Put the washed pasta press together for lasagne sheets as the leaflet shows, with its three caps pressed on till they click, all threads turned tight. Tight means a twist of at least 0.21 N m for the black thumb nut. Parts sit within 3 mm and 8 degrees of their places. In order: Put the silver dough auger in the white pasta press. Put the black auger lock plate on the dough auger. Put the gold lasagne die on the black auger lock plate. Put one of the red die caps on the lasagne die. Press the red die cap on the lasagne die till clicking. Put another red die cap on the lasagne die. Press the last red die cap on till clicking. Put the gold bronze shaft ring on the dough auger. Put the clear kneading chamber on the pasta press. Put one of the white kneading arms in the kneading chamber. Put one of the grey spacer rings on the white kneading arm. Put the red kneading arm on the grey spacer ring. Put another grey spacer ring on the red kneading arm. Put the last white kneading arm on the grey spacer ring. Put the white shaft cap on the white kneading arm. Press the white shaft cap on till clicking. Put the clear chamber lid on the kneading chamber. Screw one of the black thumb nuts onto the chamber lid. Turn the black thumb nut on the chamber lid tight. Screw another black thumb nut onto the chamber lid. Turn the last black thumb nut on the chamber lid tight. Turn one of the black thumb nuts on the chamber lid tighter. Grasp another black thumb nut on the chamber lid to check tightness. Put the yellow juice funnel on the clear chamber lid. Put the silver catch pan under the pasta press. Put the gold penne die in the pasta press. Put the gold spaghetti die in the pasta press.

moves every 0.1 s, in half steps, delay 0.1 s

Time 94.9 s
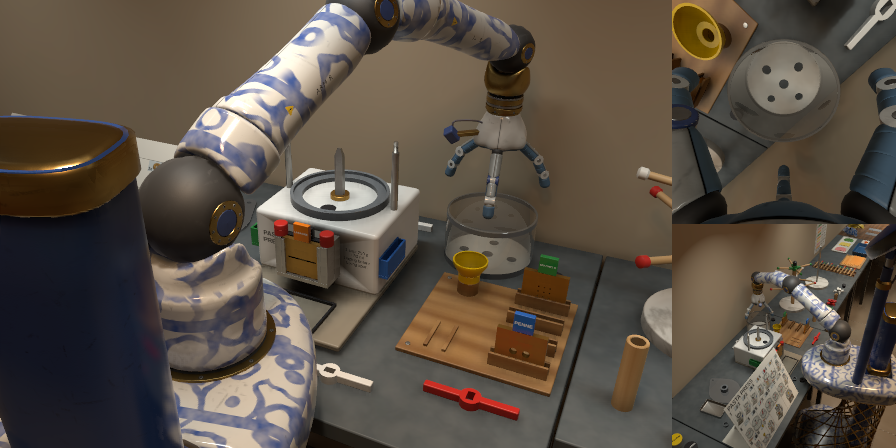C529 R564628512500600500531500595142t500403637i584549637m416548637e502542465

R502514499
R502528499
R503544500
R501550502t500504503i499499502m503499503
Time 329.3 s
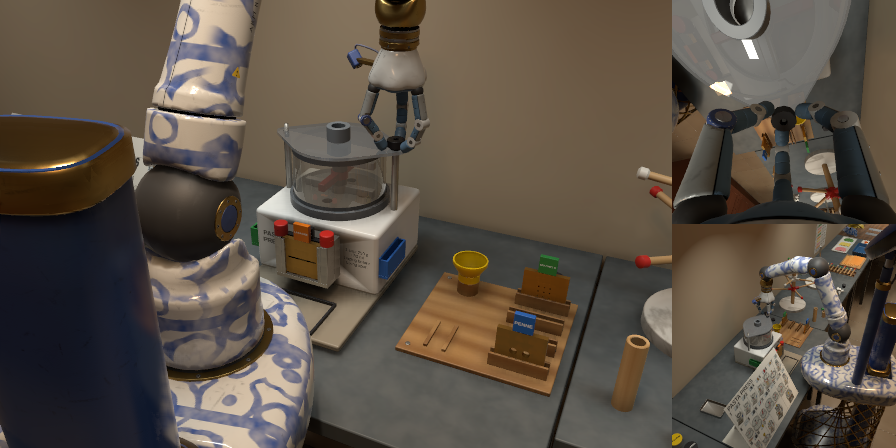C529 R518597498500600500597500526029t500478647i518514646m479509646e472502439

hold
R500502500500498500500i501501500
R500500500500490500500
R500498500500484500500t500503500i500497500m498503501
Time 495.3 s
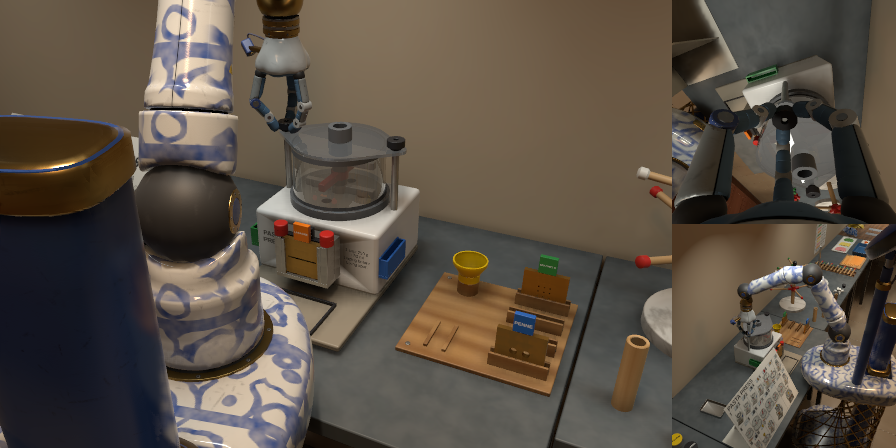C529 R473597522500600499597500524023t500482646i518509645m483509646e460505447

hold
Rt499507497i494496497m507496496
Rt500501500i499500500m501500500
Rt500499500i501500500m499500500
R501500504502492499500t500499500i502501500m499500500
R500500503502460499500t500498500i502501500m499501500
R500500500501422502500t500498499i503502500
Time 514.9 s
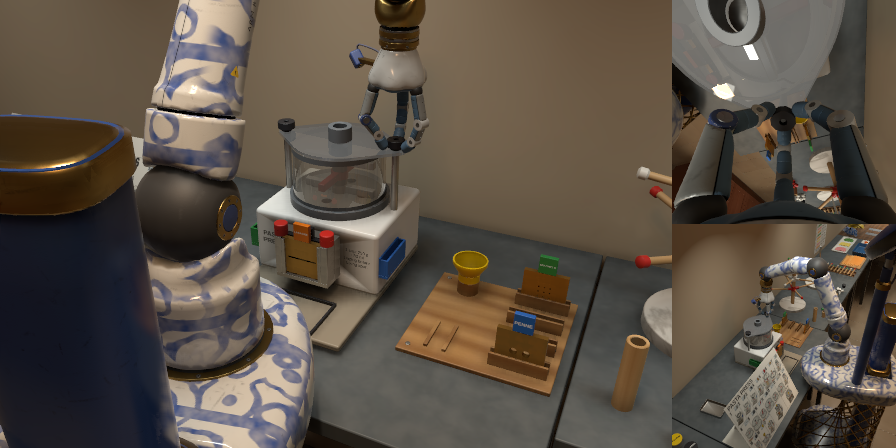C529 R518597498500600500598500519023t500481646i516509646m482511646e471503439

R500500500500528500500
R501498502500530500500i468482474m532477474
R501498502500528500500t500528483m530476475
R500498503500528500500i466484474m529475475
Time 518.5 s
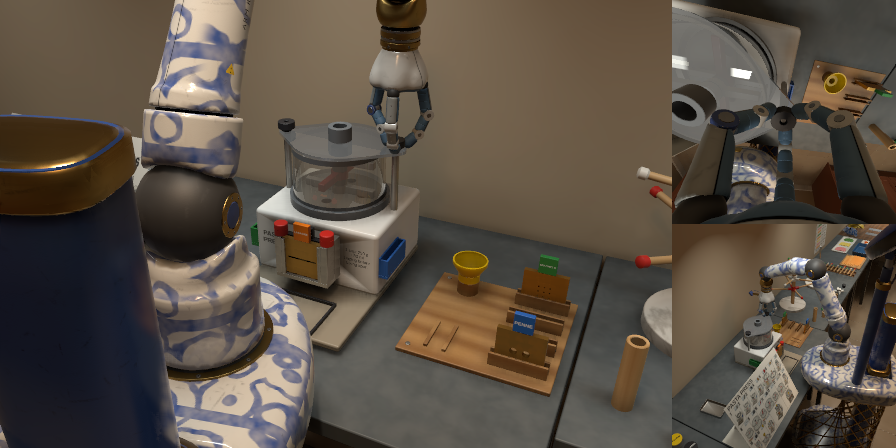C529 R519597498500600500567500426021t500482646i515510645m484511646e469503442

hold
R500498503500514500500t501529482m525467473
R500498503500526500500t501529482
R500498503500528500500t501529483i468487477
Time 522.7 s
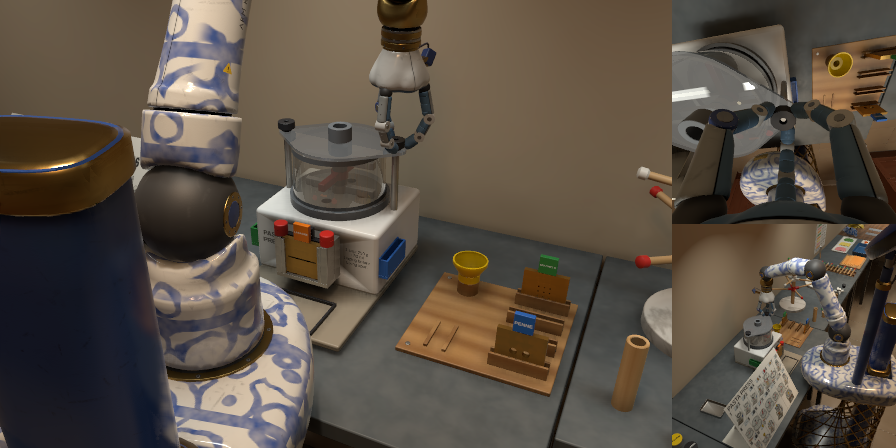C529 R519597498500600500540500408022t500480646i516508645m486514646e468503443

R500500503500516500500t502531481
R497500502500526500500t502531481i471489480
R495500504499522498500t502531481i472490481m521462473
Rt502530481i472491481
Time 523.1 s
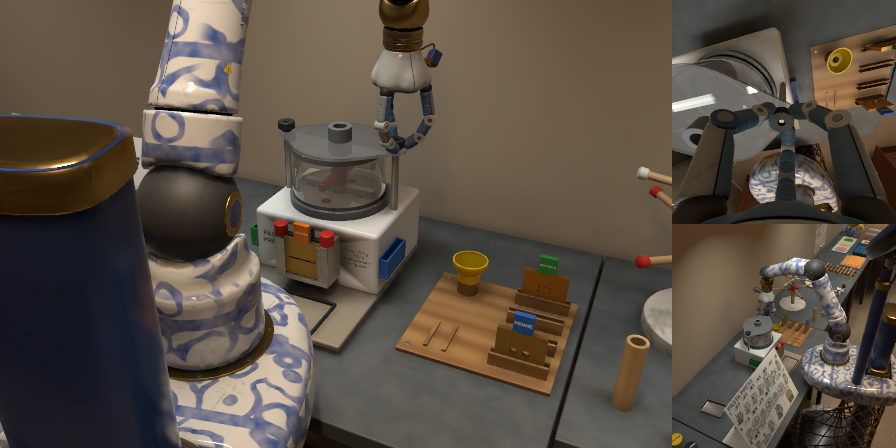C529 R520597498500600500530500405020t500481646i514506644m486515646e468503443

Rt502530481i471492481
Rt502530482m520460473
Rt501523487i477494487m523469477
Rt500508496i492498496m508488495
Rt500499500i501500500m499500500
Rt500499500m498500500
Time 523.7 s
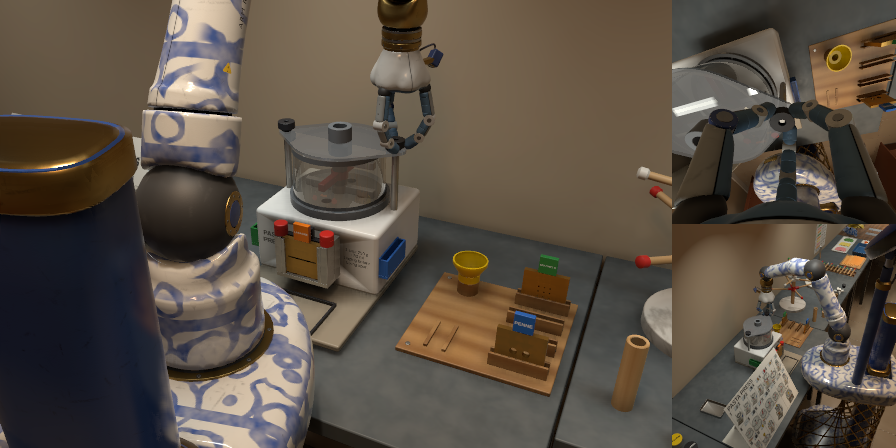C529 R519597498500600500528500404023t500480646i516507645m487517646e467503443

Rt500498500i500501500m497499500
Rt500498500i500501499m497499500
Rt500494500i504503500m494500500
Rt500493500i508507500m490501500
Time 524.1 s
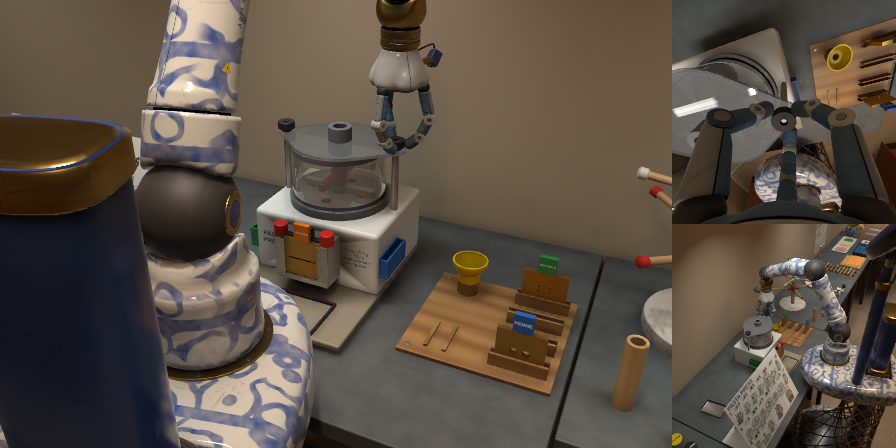C529 R519597498500600500527500404030t500477646i519508645m483518646e467503443

R500498500t500494500i509508501m489498500
R500486500t500495500i505505501m493497500
R500474500500498500500t500498500
R492464503500490500500i500500501m500499501
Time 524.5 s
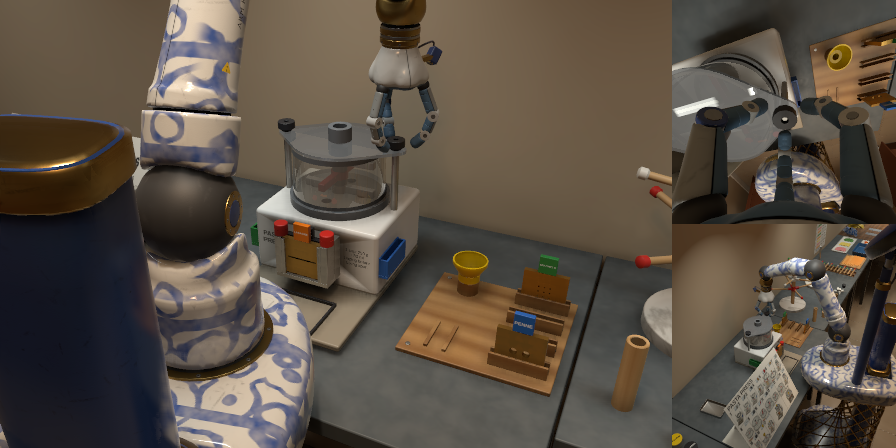C529 R519595498500600500527500404045t500470646i526515646m474516646e467503443

R483460508500476500500
R460464520500450500500
R439472532500428500500
R423482541500414500500
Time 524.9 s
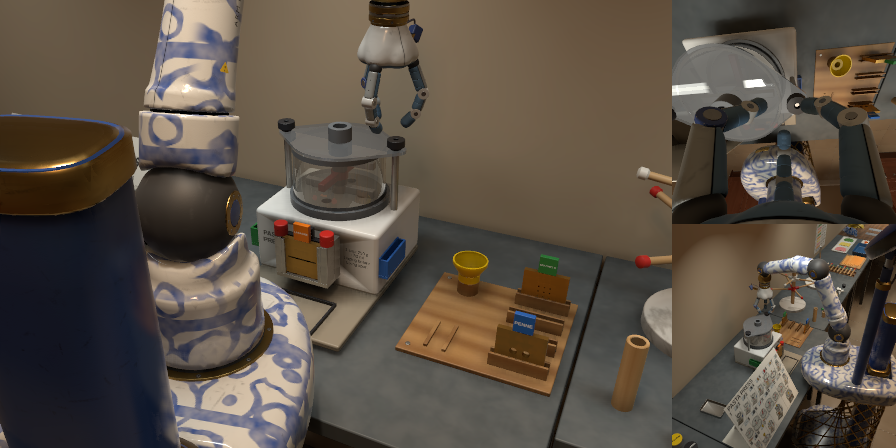C529 R511587502501600500557500418044t500470646i526515647m474515647e465501439

R414488546501406502500
R411492545500404503500
R411496545498404501500
R411500548500404500500
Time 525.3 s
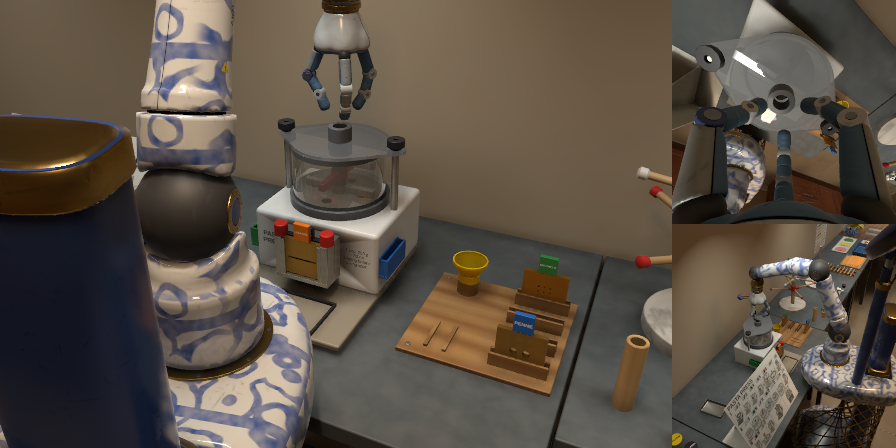C529 R493585512500600499596499474044t500470646i526515647m474515647e461501440

R413504547501404502500
R422508540501414502500
R437514533501428502500
R457516523501450502500
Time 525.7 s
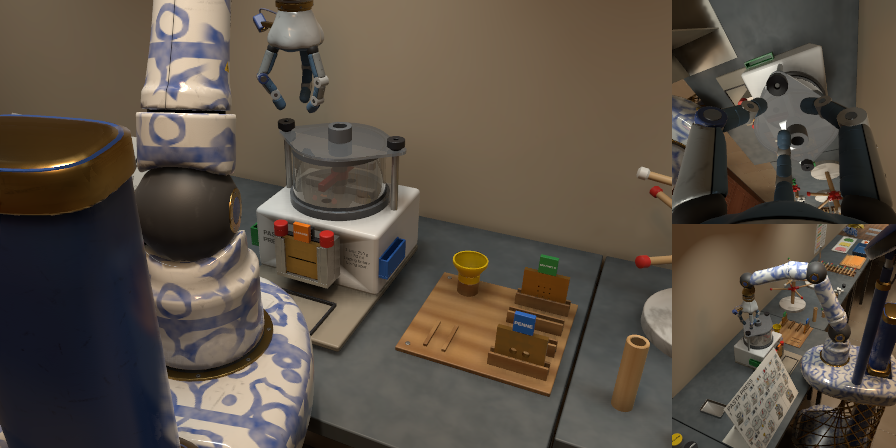C529 R476587520501600500594499535044t500470646i526515647m474515647e459503444

R477516513501472502500
R491510505501488502500
hold
R500500500500500500500
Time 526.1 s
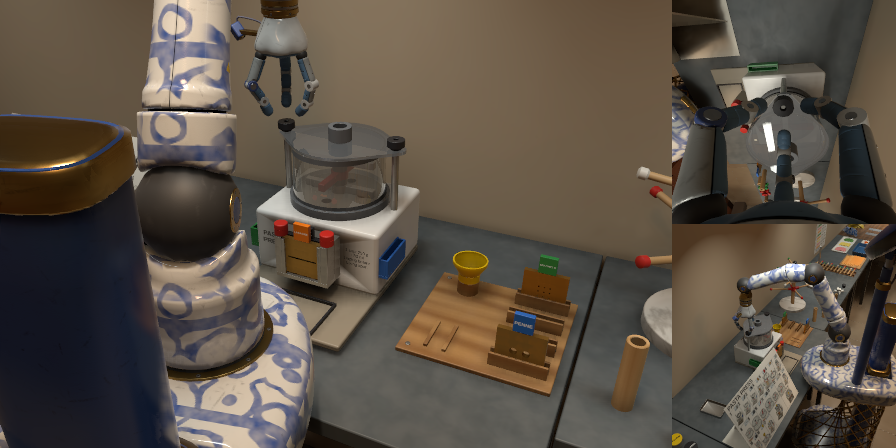C529 R473589522500600500588500548044t500470646i526515647m474515647e459503445

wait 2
R502506499
R502514499
R500526500
R500532500t500502501i498499500m503498500
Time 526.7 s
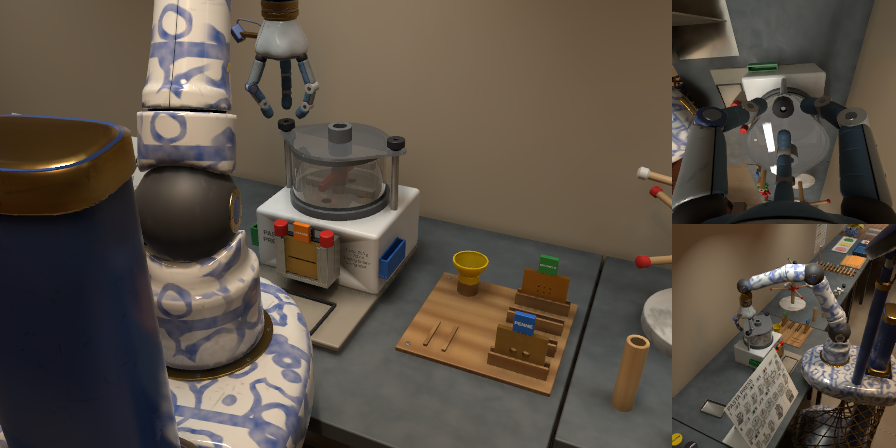C529 R473591522500600500588500548044t500470646i526515647m474515647e459504446

R500528500t500504501i496497500m505497500
R500520500t500505500i496497500m505497500
Rt500506500i496497500m505497500
Rt500506500i495498500m505497500
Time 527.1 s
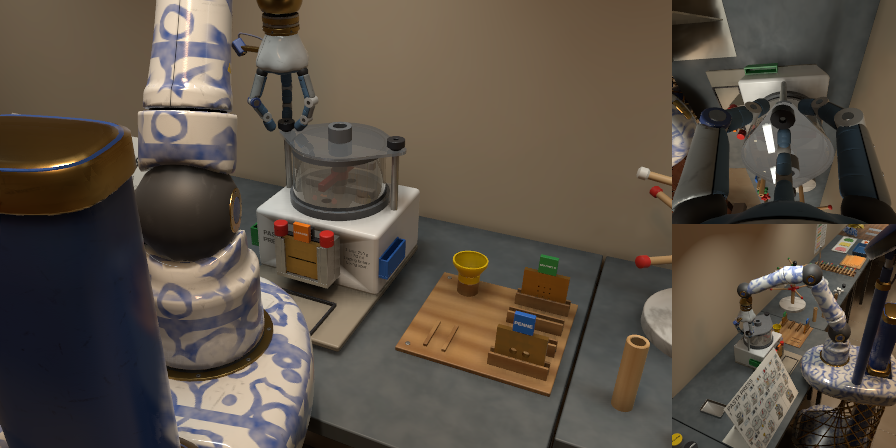C529 R473596522500600500588500548036t500473647i523513647m478513647e459505447

Rt500505500i495498500m505497500
Rt500506500i495498500m501499500
Rt500501500i496497500
Ri495497500
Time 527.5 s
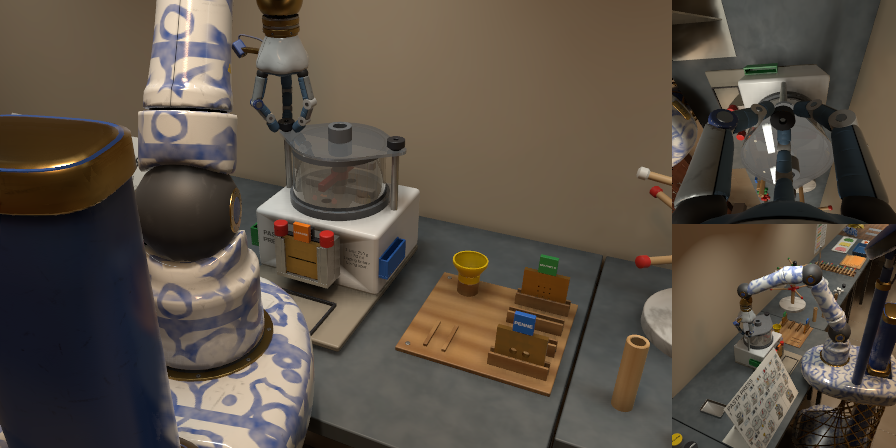C529 R473597522500600500588500548026t500480648i517510647m481511648e459505447

Rt500512494i487492493m516490492
Rt500523488i476486483m528484482
Rt500523488i475486482m528484481
Ri476487484m527484482
hold
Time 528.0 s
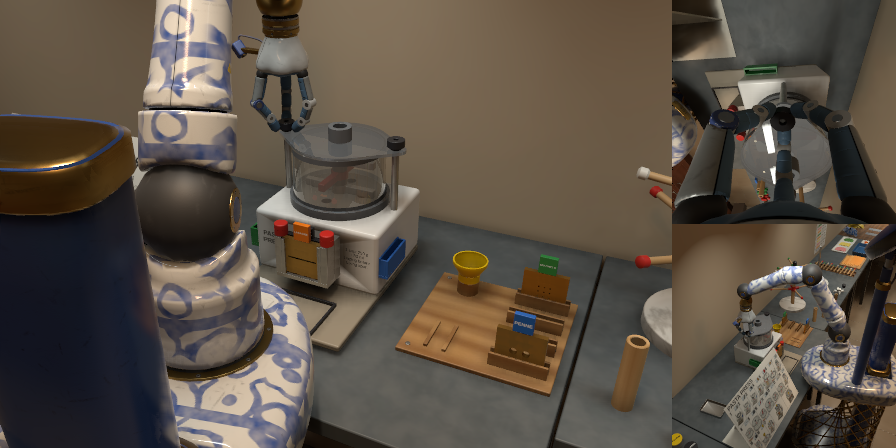C529 R473597522500600500588500548022t500481646i515508646m482511647e459505447

Rt500521489i476488484
Rm527483482
hold
R502500499500498500500
R500498500500492500500
R500498500500484500500
R502500499500482500500
R502500499500482500500
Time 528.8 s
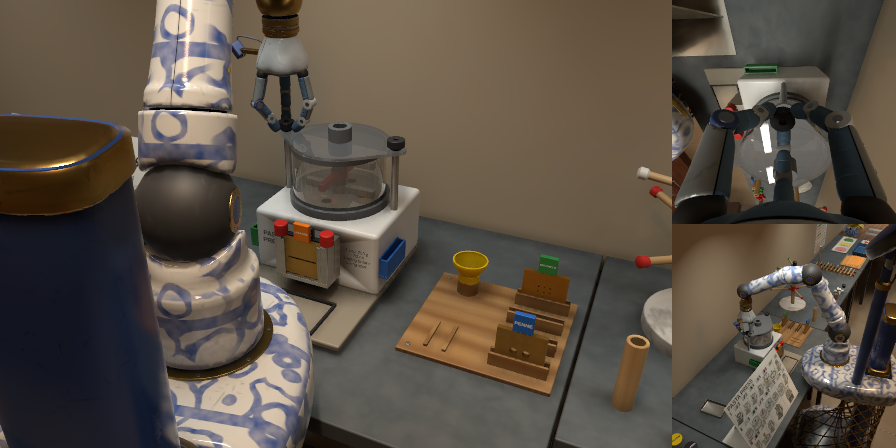C529 R473597522500600500584500554022t500481646i514509646m481510647e459505447

R502498499500488500500t500524487i474485481m531483479
Rt500526485i472483478m535482475
Rt500529483i470481475m538481472
hold
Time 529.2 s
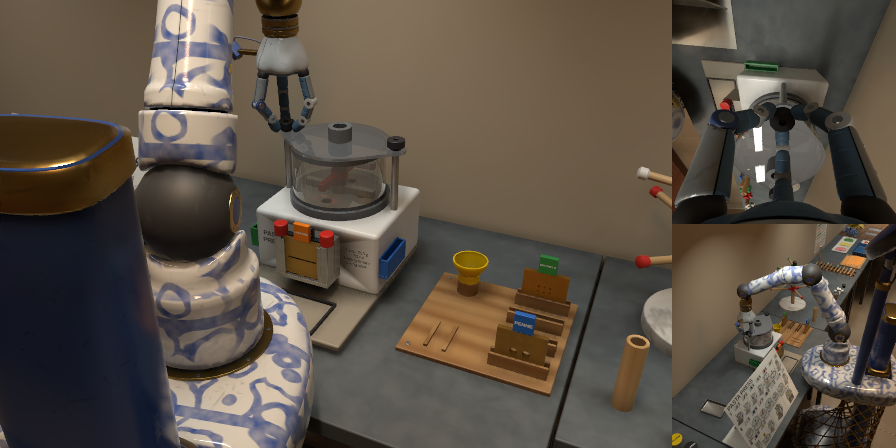C529 R473597522500600500580500560021t500482646i513510646m481509647e460505447

R502498499500502500500
R502498499500514500500m538482472
R502498499500526500500
R502498499500532500500
R502498499500532500500
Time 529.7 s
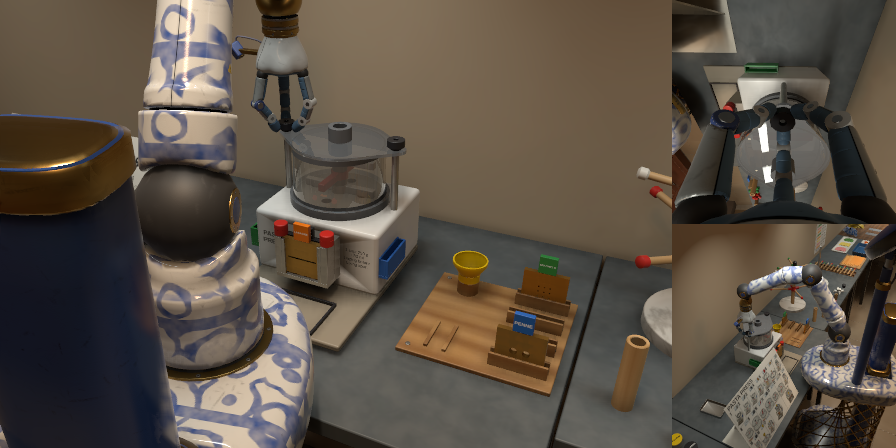C529 R473597522500600500587500549021t500482646i515508646m482511647e459505448

R502498499501528502500t499526485i470485478m533479475
R500498500501524502500t499520489i475490484m525481482
R500498500502516499500t499523488i471489481m527479480
Rt499526485i467488477m529476476
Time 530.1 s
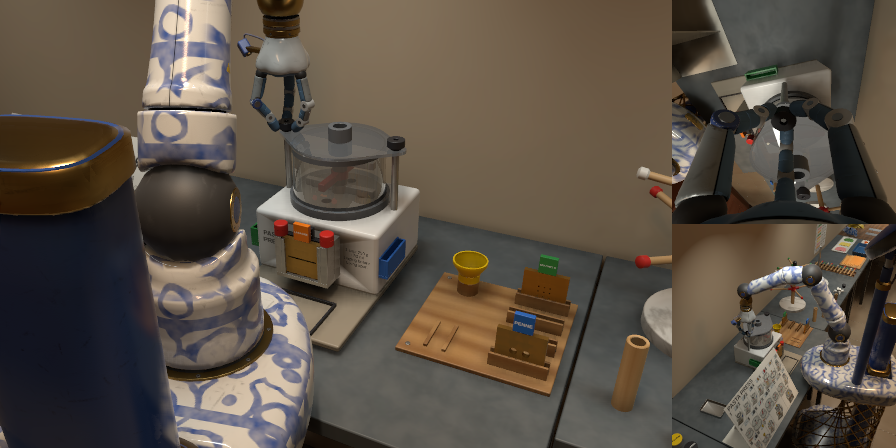C529 R473597522499600500594501533021t500482646i517506646m485513646e459505448

Rt499528483i463487473m531474473
Ri463488473
R501498502500502500500m531473472
R501498502500512500500
R501498502500522500500i463489474m530472472
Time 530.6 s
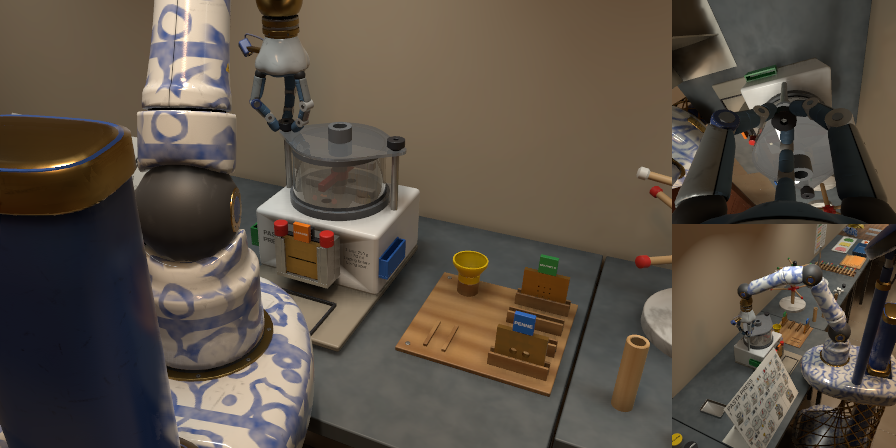C529 R473597522500600500596500530021t500482646i517505646m485513646e458505447

R501498502500518500500
Ri462491474m529471472
hold
Ri461493474m529469471
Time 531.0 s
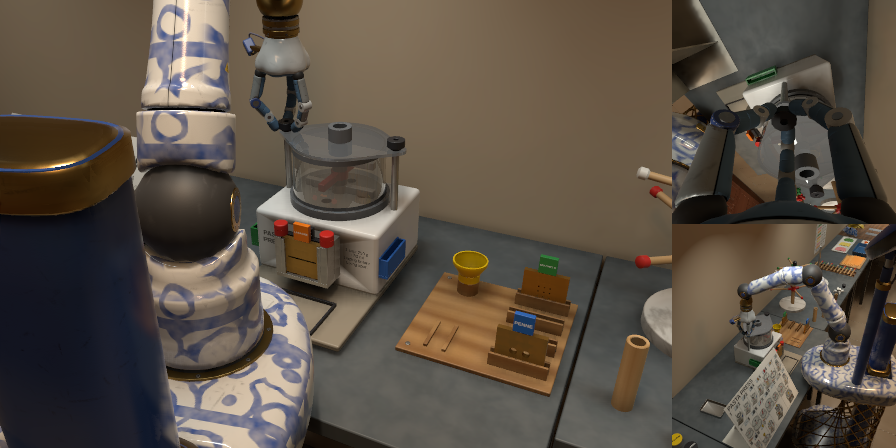C529 R473597522500600500598500521021t500482646i518505646m486514646e458505448

R500498503500504500500
R500498503500514500500i461494474m528468472
R501498502500524500500
R501498502500520500500i461494474m527467472
hold
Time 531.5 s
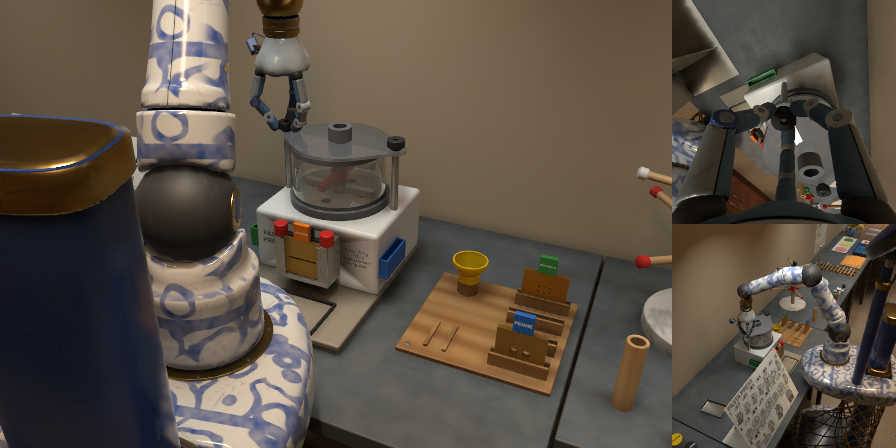C529 R473597522500600500599500512021t500481646i516509646m487514646e458505448

hold
R500498503500514500500m525466472
R500498503500524500500
R500498503500522500500t501529482m524465472
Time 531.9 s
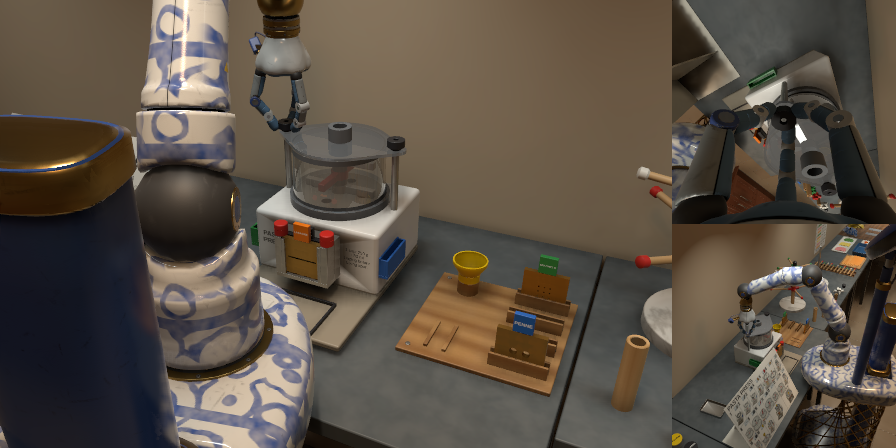C529 R473597522500600500600500504021t500481646i516509646m488515646e457505448

hold
Rt501529482i464491475m523463472
hold
R500498503502506499500t501529483i464492476m522462472
R498498501502516499500t501530482m522461471
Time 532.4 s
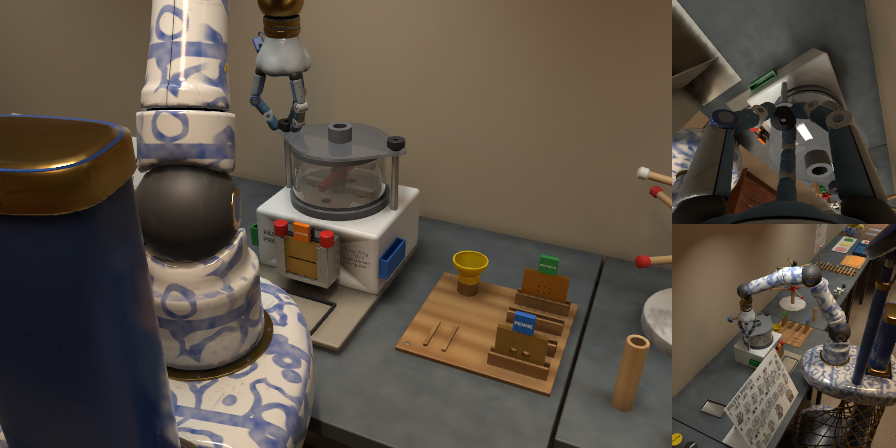C529 R473597522500600500600500501021t500481646i515509646m488515646e457505448

R499498498500524500500
R499498496498520501500t501531481i467494478m523460471
hold
Rt501531481i468496479
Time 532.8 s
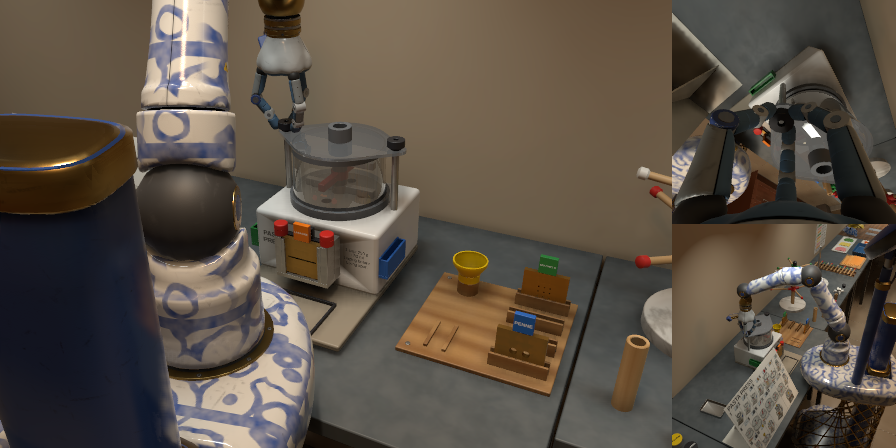C529 R474597523500600500600500490019t500481646i512507645m486515646e457505448

hold
Rt501524487i475493484m525468475
R496498495500502500500t500508496i491498496m509488494
Rt500499500i500501500m499500500
Rt500499500i500501500m498500500
Rt500498500i500501499m498499500
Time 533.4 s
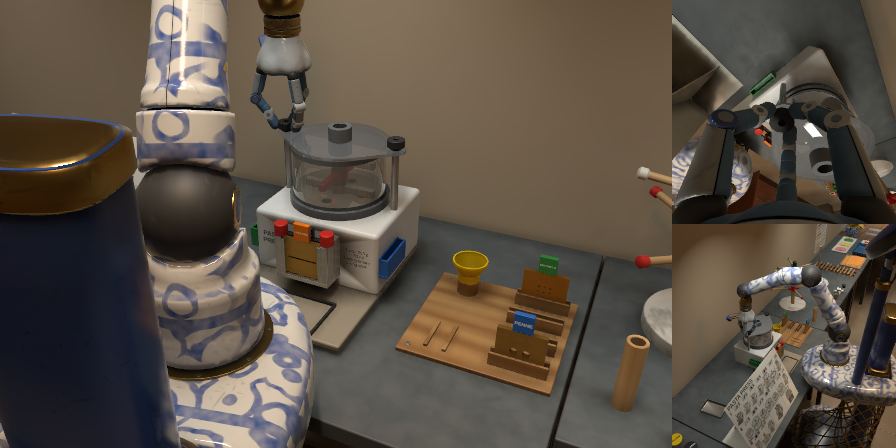C529 R474597523500600500599500489024t500480647i515507646m486518646e457505448

Rt500498500i500501499m497499500
Rt500495500i505504500m494499500
Rt500492500i510507500m490501500
Ri510507501m489499500
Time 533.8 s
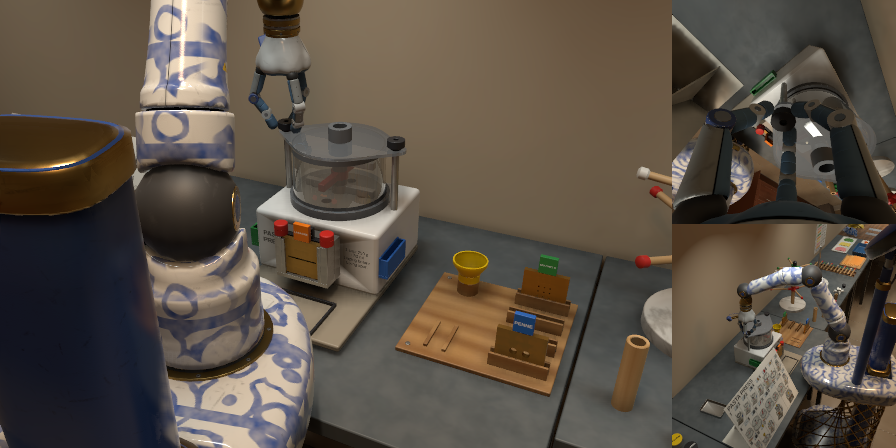C529 R473597522500600500599500489031t500476647i518510646m481518646e457505448

R500488500i506504501m494498500
R502474499500498500500t500498500
R510458493500490500500t500493500i506503500m495502500
R522450486500476500500t500488500i510506500m490505500
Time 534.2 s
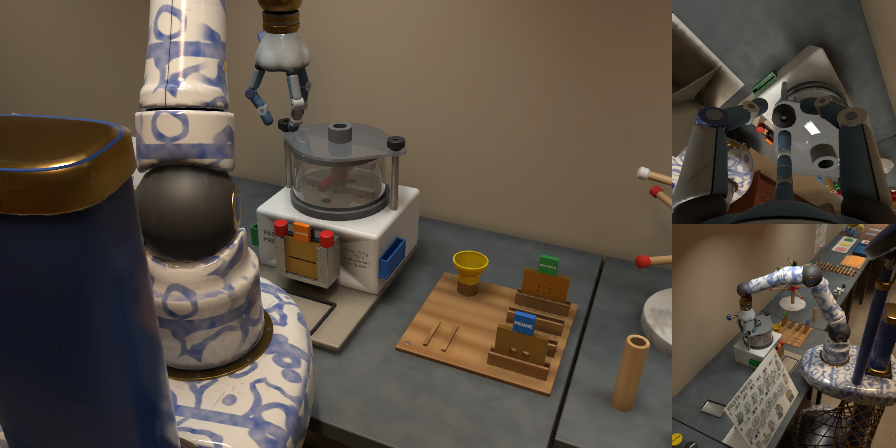C529 R473593522500600500600500490045t500470647i526515646m473516647e457504446

R546456472500456500500t500489500i510506500m490505500
R571468455500440500500t500493500
R589480445500432500500
R595488442500426500500
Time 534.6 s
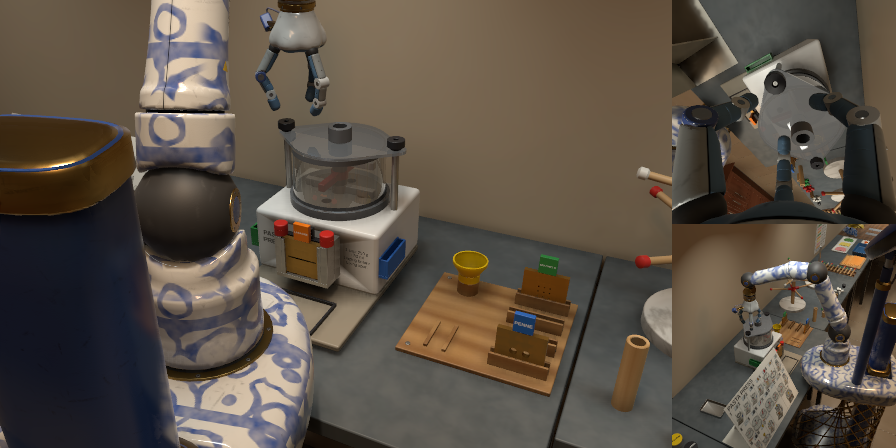C529 R482586517500600500598500518067t500458647i536521646m464521647e460501441

R596496444500424500500
R599498444500424500500
R599502444499426498500
R597508446499426498500
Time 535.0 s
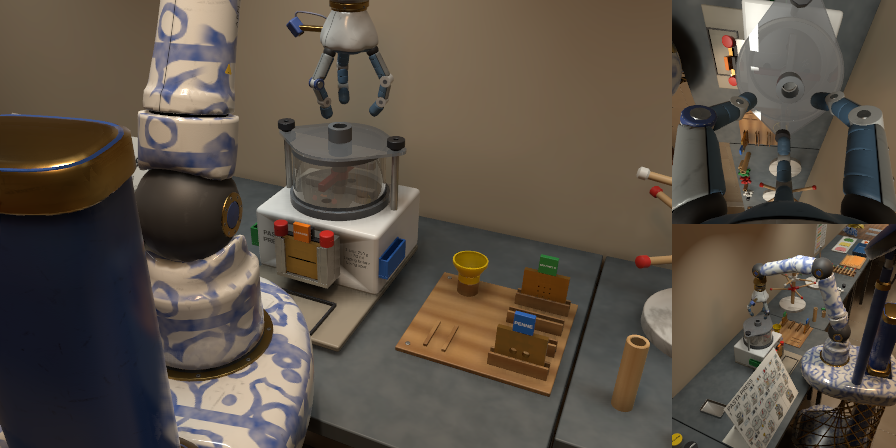C529 R505584503499600501570500571069t500457647i537521646m463521647e467500434

R597514448500426500500
R599520449500424500500
R597530453502426499500
R593542457502426499500
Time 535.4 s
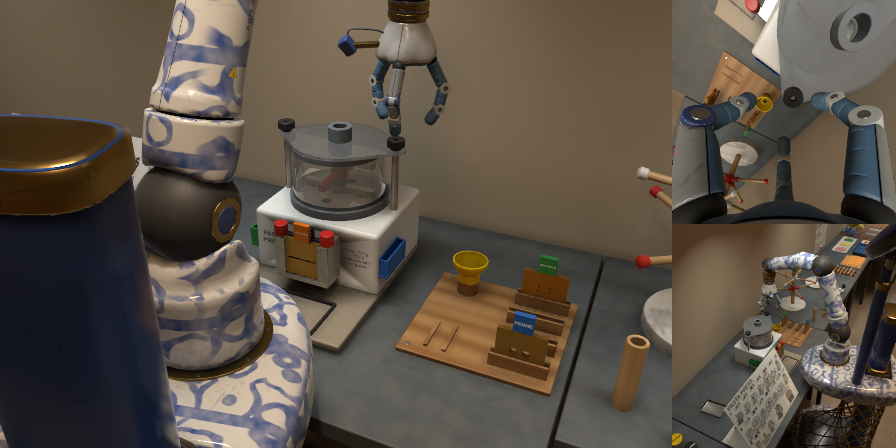C529 R523587493499600500530500595069t500457647i537521646m463521647e473501434

R585558463500424497500
R574572468500424497500
R557588476499424498500
R545600483500424500500
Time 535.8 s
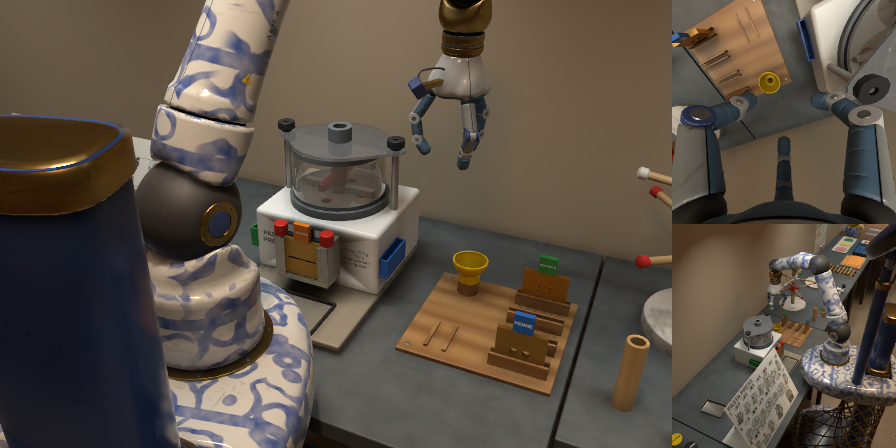C529 R543601484500600500470500595070t500457647i537521646m463521647e487507437

R531606491502426499500
R519606495502428499500
R509596498502434499500
R503582500502444499500
